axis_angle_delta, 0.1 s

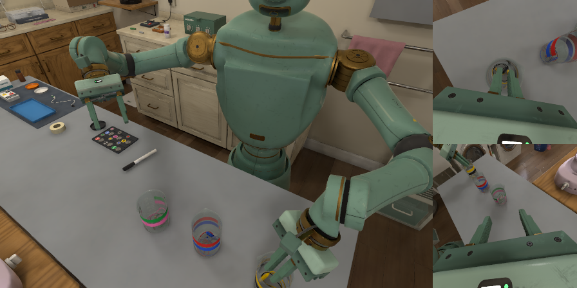R 520 -325 218, 51 58 -64, 75 -66 0, 60. L 673 161 86, 31 -34 -89, -74 -67 0, 13. Camera 905 130 593, -70 -28 -65, -38 93 0

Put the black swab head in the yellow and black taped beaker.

right position: 0.0 0.0 0.0
left position: -0.1 0.1 1.7
